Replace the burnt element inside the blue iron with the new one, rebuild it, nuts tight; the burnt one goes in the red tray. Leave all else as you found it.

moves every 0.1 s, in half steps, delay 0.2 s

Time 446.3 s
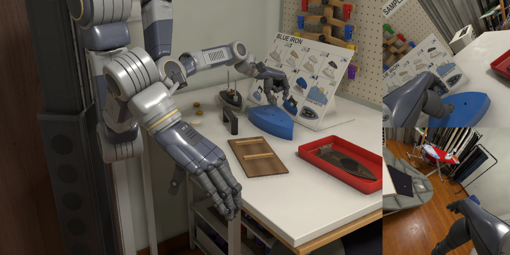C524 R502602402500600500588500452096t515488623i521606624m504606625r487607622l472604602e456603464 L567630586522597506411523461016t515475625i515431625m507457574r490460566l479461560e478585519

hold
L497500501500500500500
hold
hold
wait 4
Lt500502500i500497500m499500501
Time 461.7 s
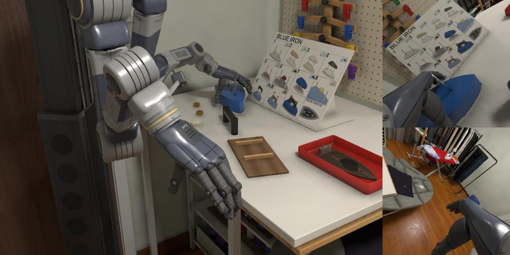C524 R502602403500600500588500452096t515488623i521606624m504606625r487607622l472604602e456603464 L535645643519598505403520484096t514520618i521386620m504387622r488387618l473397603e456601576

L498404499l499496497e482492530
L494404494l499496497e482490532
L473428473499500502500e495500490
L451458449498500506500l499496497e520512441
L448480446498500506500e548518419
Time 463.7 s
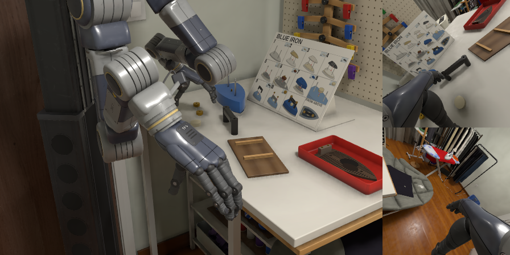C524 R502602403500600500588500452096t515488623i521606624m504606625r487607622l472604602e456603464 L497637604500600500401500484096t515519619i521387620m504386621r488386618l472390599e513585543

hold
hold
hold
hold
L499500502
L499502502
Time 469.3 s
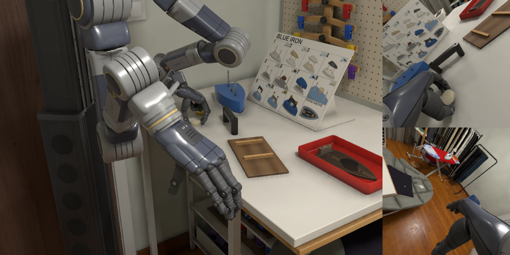C524 R502602402500600500588500452096t515488623i521606624m504606625r487607622l472604602e456603464 L497653604499600500401499483034t515478625i523429625m506429625r490460566l478461560e526578561

Lt500493499i500503499m500502499
Lt501482495i499507498m500507497r500500497l501500498
Lt503471491i499511496m500512495
L499496502t503471490i498513496m500513495r500500497l501499497
L499488502t503473491i498515496m499514495r500500497l501500497
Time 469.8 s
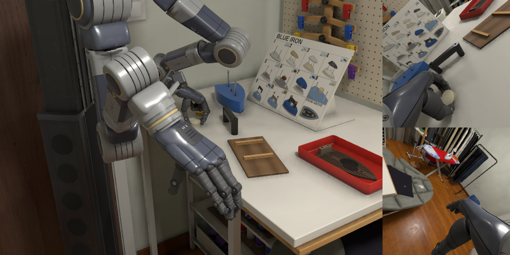C524 R502602402500600500588500452096t515488623i521606624m504606625r487607622l472604602e456603464 L497653604499600500401499483030t515476624i524431625m506431625r490460565l479461559e526578561

L498472499t502477493i498513497m499512496r500500497
L498456499t502482495i499511497m499510497r500500497l500500498
L500438500r500500497l500500498
L499416502l500500498e513484500
L502404507t502479495r500499497l500499498e513482504
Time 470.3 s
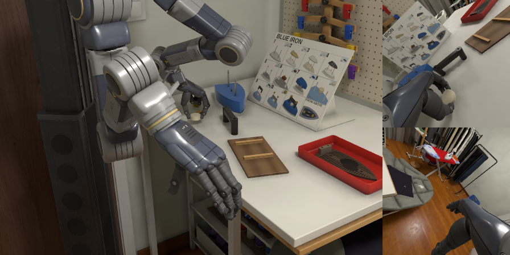C524 R502602403500600500588500452096t515488623i521606624m504606625r487607622l472604602e456603464 L497645604499600500401499483029t515475624i524431625m506432625r490460561l479461555e527576560

L510402516t502476493i498512497m500511496l500499498e511484505
L520408531t502474492i498513497m500512496e508490509
L533422548t502472491i498514496m500513495r500499499l500499498e505492516
L547444565r500499499e508490521
L556468576l500499499e511486526
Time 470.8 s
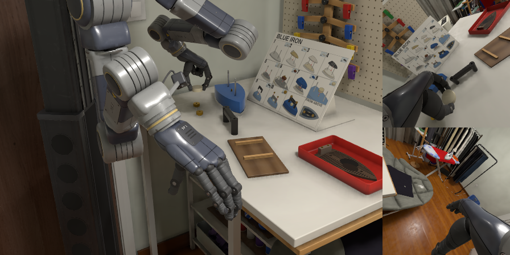C524 R502602402500600500588500452096t515488623i521606624m504606625r487607622l472604602e456603463 L501620609499600500401499483028t515475624i524432625m506432625r490459557l478460552e531572561

L559484581e511486531
L560494584r499499499e510484535
L560500584e510484536
L561502582e507482538
L557500579e507482540
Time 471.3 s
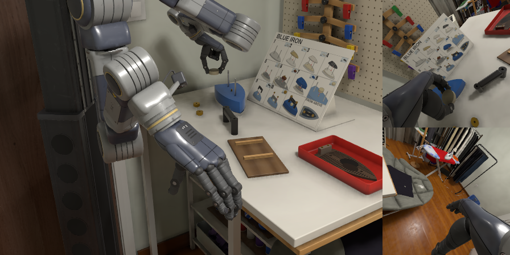C524 R502602403500600500588500452096t515488623i521606624m504606625r487607622l472604602e456603463 L517614630499600499401499483028t515475624i524432625m506432625r490458556l478459551e533569569

L555500574e505482539
L546502560e503486532
L531500541
L516498524
L504500508t503476492i498513496m500511496r500499500
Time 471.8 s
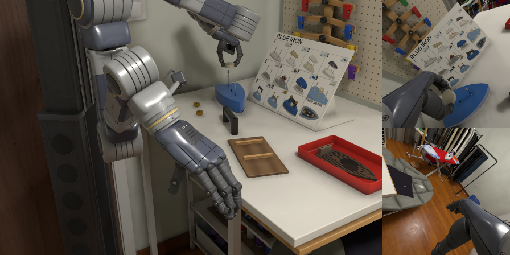C524 R502602403500600500588500452096t515488623i521606624m504606625r487607622l472604602e456603464 L532614650499600499401499483028t515475624i524432625m506432625r489458556l478459551e535564580

Lt503481495i498510498m500508498
hold
L498498499
L498506499t501481495i499511497m500509497
L496518499
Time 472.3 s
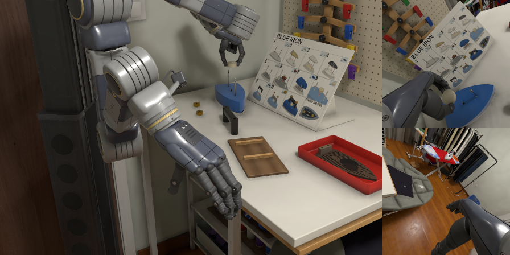C524 R502602403500600500588500452096t515488623i521606624m504606625r487607622l472604602e456603464 L533614652499600500401499483029t516476624i523431626m506432625r490457556l478459551e535563582

L497530497
L497538495
L497544497e494514494
L496550499e492514498
L498552499e490516497
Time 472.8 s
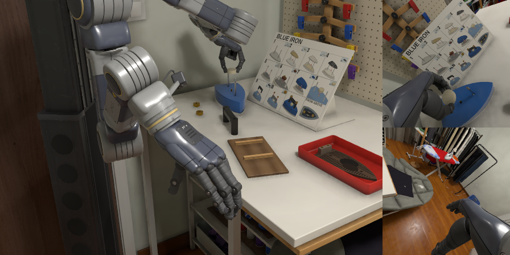C524 R502602403500600500588500452096t515488623i521606624m504606625r487607622l472604602e456603464 L533622651499600500401499483029t515476624i524432625m506432625r490457556l478459551e533566581

L498552499e489518496
L498542499e490514499
L496528499
L496518499
L498512499
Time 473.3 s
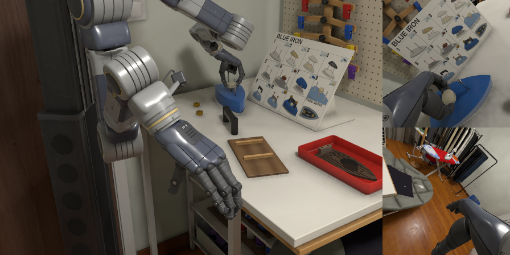C524 R502602403500600500588500452096t515488623i521606624m504606625r487607622l472604602e456603464 L533635651499600500401499483029t515476624i524432625m506432625r490457556l478459551e530571581

L500508500
L498502499
hold
hold
hold
hold
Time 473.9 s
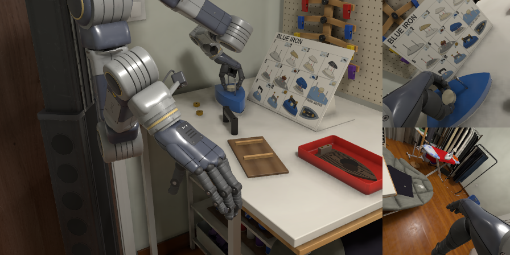C524 R502602403500600500588500452096t515488623i521606624m504606625r487607622l472604602e456603464 L533638651499600500401499483029t515476624i524432625m506432625r490457556l478459551e529572581

hold
L499498497
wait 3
L496502499
L496504499
L498506499
L498506499
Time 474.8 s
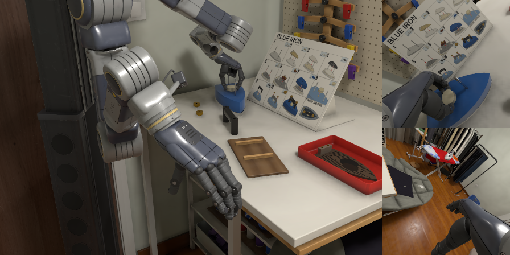C524 R502602403500600500588500452096t515488623i521606624m504606625r487607622l472604602e456603464 L533638651499600500401499483029t515476624i524432625m506432625r490457556l478459551e529572580

hold
hold
hold
Lt501490498i499505499m500505499
L498498499501498498500t501500500i500501500m500501500
Lt500501500i500498500m500498500
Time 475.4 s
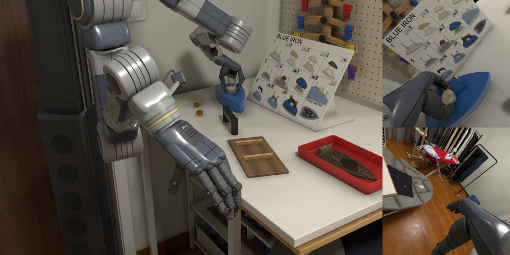C524 R502602403500600500588500452096t515488623i521606624m504606625r487607622l472604602e456603464 L533639651499600500401499483029t515476624i524432625m506432625r490457556l478459551e529572581

L498498499500500500500t500502500i500497500m500497500
Lt500503500i500496500m500496500
L498496499t500508500i500492500m500492500r500501502l500501501
L498482499t500510500i500490500m500489500r500500504l501503503
L498462499t500507500m500492500r500501505l501502505e511486497
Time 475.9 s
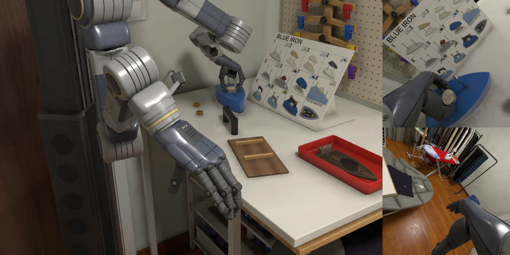C524 R502602403500600500588500452096t515488623i521606624m504606625r487607622l472604602e456603464 L533639651500600500402500482036t515479624i524428626m506428626r490457556l478459551e529572580

L499438497r500501503e519474500
L497420495i500499500r500503504e520472496
L496418478r500502504l500499503e520474481
L493430454e518482462
L492460426l500500502e514492435
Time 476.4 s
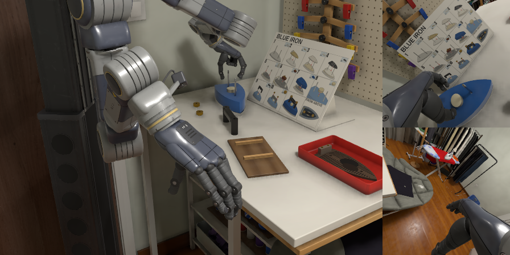C524 R502602403500600500588500452096t515488623i521606624m504606625r487607622l472604602e456603464 L532624650500600500402500482054t515488624i524419626m506419626r490460562l478461556e532568580

L490486405r500500502l500500501e506500414
L488498396e499500403
L486500395l501500501e493494400
L488502398e488486398
L487504400e483476398
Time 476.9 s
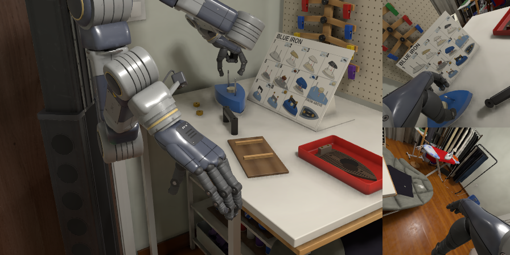C524 R502602403500600500588500452096t515488623i521606624m504606625r487607622l472604602e456603463 L530617627500600501402500482054t515488624i524419626m506419626r490460566l478460559e535566561

L488516402e479470399
L489530407e473468406
L491550428e473478431
L494562452e477492459
L496556478e486504483
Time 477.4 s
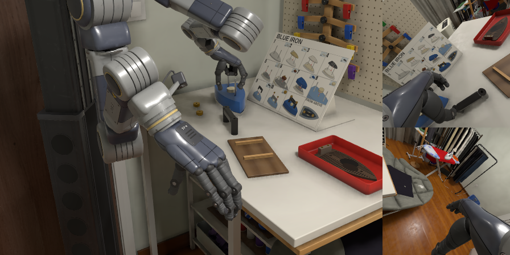C524 R502602402500600500588500452096t515488623i521606624m504606625r487607622l472604602e456603463 L528622600500600500402500482054t515488624i524419626m506419626r490460566l479460559e530559533

L497540495e494508498
L497520501e499506502
Le499502502
hold
hold
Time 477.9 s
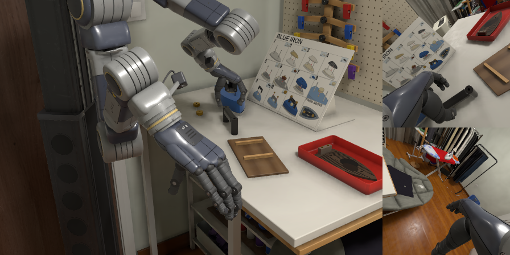C524 R502602403500600500588500452096t515488623i521606624m504606625r487607622l472604602e456603464 L527633595500600500402500482054t515488624i524419626m506419626r490460566l479460559e526559528

L500500500
hold
L499508502t500495500i500505500m501506500
L497522503
L497536503t500495500i500505500
L499544504t500497500m500502499e497518510
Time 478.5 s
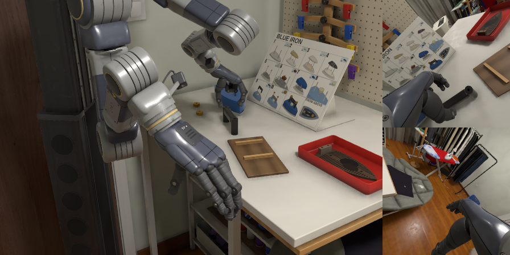C524 R502602402500600500588500452096t515488623i521606624m504606625r487607622l472604602e456603464 L527634595500600500402500482049t515486624i524421626m506422626r490460566l479460559e526560528

L499540504t501488498i499506499m499506498r500499498l500500499e499514510
L497530501t500498500i500502500m500502500r500500499l500501500e498510506
L498516499t500501500i500499500m500499500r501500500
L497506501t499505501i500498500r500500501
Ll500500501
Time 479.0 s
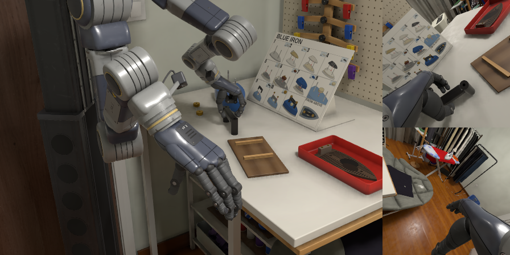C524 R502602402500600500588500452096t515488623i521606624m504606625r487607622l472604602e456603464 L527644596500600500402500482035t516477624i523427625m506428625r490460565l479461559e525564530

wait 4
L499500502
hold
hold
Lt500495500i500503500m500503500
Lt500494500i500504500m500504500
Lt500494500m500504500
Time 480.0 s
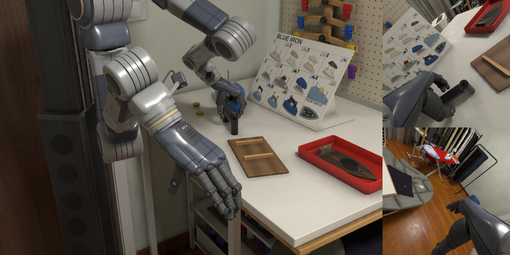C524 R502602402500600500588500452096t515488623i521606624m504606625r487607622l472604602e456603464 L527645596500600500402500482041t515481625i523425625m506425625r490460566l478461560e525564530

Lt500495500i500504500m500504500
Lt500495500i500504500m500504500
Lt500496500i500504500m500504500
Lt500495500i500504500m500504500
Lt500495499i500504500m500504500
